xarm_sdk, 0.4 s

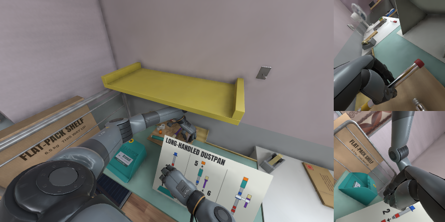R 301 147 1004, 33 59 -74, 12 75 65, 0, tips 16 40 123, 24 52 124, 6 50 124, -13 51 121. L 627 157 882, 0 -4 -100, -3 100 -4, 12, tips 17 -30 123, 25 -59 125, 6 -58 124, -13 -56 121. Head 29 38. Camera 126 40 1505, 69 38 -62, 48 -88 0
right.set_servo_cartesian([301.0, 146.8, 1004.1, 138.6, 10.4, 162.2])
right.set_gripper_position(0)
right.move_thumb(16.4, 40.5, 122.9)
right.move_index(23.9, 51.6, 124.5)
right.move_middle(5.6, 50.4, 124.3)
right.move_ring(-12.9, 51.3, 121.2)
left.set_servo_cartesian([626.7, 157.2, 881.7, -177.8, -0.2, -178.1])
left.set_gripper_position(108)
left.move_thumb(16.9, -29.6, 123.4)
left.move_index(24.6, -58.8, 124.8)
left.move_middle(5.6, -57.9, 124.0)
left.move_ring(-13.3, -55.7, 121.1)
head.move(28.9, 38.0)

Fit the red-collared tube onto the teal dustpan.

right.set_servo_cartesian([300.6, 147.9, 1004.0, 138.7, 10.4, 162.0])
right.move_thumb(16.7, 42.6, 122.5)
right.move_index(23.9, 49.0, 123.9)
right.move_middle(5.6, 49.7, 123.9)
right.move_ring(-13.4, 51.2, 121.2)
left.set_servo_cartesian([613.1, 198.5, 892.5, -166.6, -1.9, -158.4])
left.set_gripper_position(0)
left.move_thumb(18.5, -46.9, 118.0)
left.move_index(23.5, -48.4, 120.8)
left.move_middle(5.6, -54.9, 122.6)
left.move_ring(-13.4, -52.1, 119.6)
